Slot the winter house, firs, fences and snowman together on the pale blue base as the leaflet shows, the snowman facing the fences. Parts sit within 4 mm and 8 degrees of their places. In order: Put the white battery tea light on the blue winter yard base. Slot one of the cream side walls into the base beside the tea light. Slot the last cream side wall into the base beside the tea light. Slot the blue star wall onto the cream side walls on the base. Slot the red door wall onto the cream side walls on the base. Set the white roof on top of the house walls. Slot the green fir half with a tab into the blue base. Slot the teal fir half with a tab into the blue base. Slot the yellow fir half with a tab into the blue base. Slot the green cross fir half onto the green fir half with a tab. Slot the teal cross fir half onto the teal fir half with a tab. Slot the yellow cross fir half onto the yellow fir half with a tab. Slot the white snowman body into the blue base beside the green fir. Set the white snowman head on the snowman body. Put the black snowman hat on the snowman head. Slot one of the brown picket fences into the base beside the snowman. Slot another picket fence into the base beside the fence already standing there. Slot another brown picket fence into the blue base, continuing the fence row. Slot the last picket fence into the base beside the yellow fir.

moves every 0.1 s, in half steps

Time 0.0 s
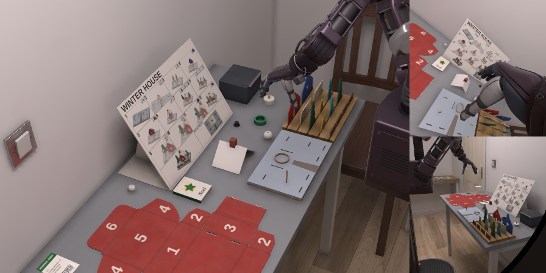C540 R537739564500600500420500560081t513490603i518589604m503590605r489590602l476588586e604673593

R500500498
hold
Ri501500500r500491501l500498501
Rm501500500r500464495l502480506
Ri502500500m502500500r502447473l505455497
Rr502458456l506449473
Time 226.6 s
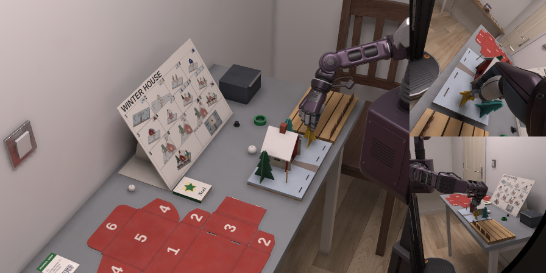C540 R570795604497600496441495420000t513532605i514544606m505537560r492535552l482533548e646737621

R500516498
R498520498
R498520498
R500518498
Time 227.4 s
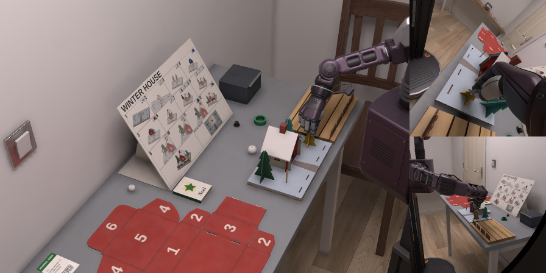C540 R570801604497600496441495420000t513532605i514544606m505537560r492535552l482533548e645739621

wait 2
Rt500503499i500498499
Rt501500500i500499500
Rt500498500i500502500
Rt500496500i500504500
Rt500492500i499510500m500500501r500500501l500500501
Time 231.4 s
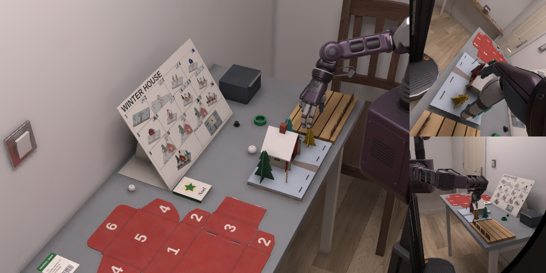C540 R570786604497600496441495420078t512494604i520585606m505585605r492534555l482533550e647733621

R488464496i500489500m500488500
R478452496502502500500t500510499i500491499m500488500
R456448497502504498500t500507500i500490500m500490500
R432450497502506498500t500508500i501500500m500499500l500500499
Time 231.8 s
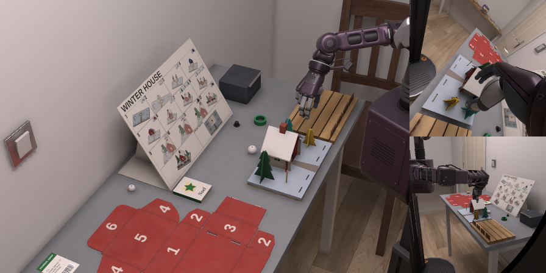C540 R565777604497600497440496420046t512511604i520570605m505568605r492534555l482533550e644728621

R410464493500506498500t500502500i500496500m500497500l500499500
R398478493502506498500t500502500i500498500m500498500l500500499e404482494
R393492495502506498500r500501499e401486488
R393504495502508498500r499500500l500500501
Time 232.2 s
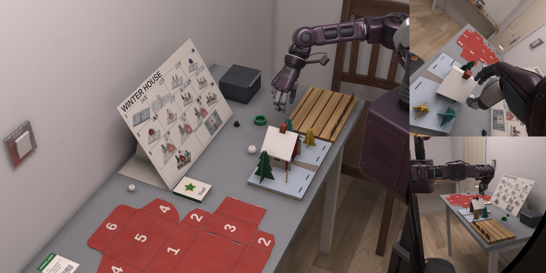C540 R546772603498600498436497423040t512514604i520567605m505566605r492534555l482533549e624724620

R402524494502508498500t500499500i500498500r500500501l500500501
R410542493504508499500r500500501
R428564494504506501500
R446580495502506500500e445544477
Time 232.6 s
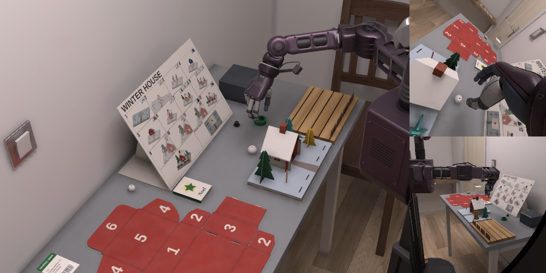C540 R527780602500600499433499426040t512513604i520566606m505566605r492534556l482533550e606729615

R468594499502504500500e461552481
R482598497e476556484
R494590497e488554488
R498574498e494544489
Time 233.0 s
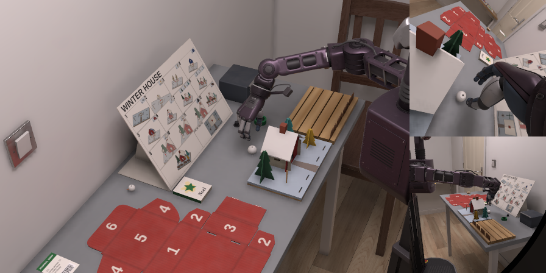C540 R523798602500600500431500427040t512513604i520565606m505566605r492534556l482533550e600740612

R500552498
R500532498
R500514498
hold
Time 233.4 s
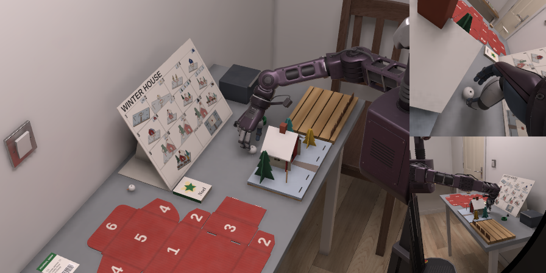C540 R523806602500600500431500427040t512513604i520565606m505566605r492534556l482533550e599745610

hold
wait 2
R500506498
R498514498
R498524498
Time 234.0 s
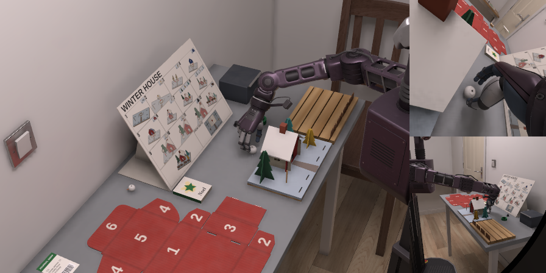C540 R523808603500600500431500427040t512513604i520565606m505566605r492534556l482533550e599746610

R498528498
R500524498
R500514498
R500506498
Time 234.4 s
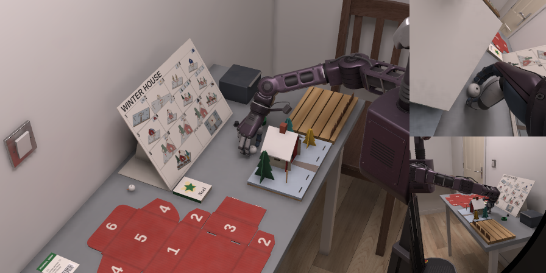C540 R523813603500600500431500427040t512513604i520565606m505566605r492534556l482533550e598749609

hold
hold
Rt500505500i500495500m500495500
hold
Ri500495500m500495500
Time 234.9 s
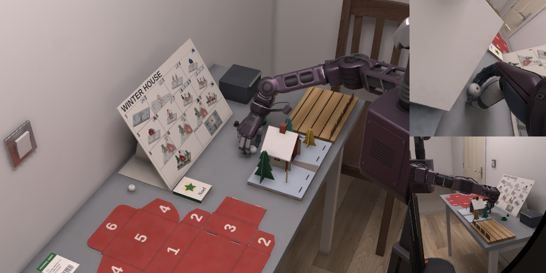C540 R523813603500600500431500427032t512517604i520561606m505562605r492534556l482533550e598749609

Rt500504500i500494500m500495500
Ri500494500m500495500
Rt500503500i500494500m500495500
Rt500503500i500494500m500495500
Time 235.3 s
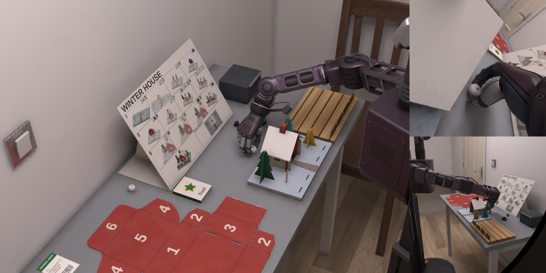C540 R523813603500600500431500427023t513520604i520555606m505556605r492534556l482533550e598749609

Rt500504500i500494500m500495500
Rt500499500i500499499m500497500
Rt501505499i499497499m500499499r500500499l500500499
Rr500500498l500500498
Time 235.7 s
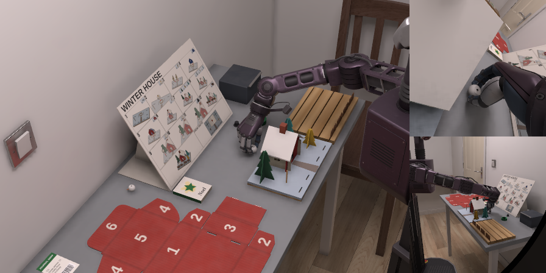C540 R523813603500600500431500427022t513519604i520553606m505554605r492534555l482533550e598749609

Rt501507499m500499499r500500497
Rt500506499m500498499l500500498
R500496498i500496499r500500498
R500492498t500505499r500501498l500501498
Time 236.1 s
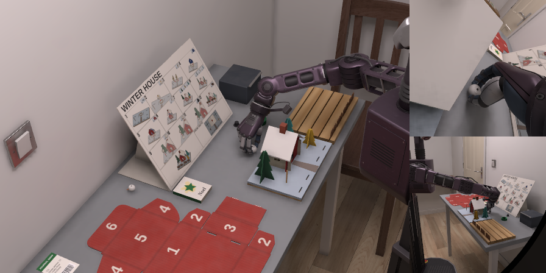C540 R523812603500600500431500427021t512520604i520553606m505554605r492534552l482533547e598749609

R498484498
R498478498
R501478496
R501482496
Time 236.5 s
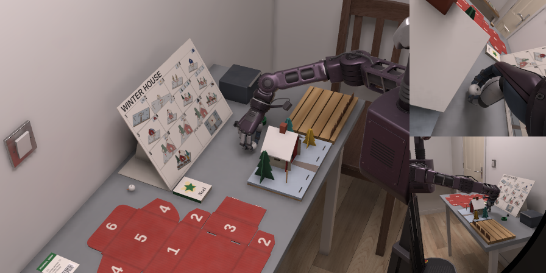C540 R523809602500600500431500427021t512520604i520552606m505554605r492535551l482534546e599747610

R500490498
hold
hold
hold
R501492496
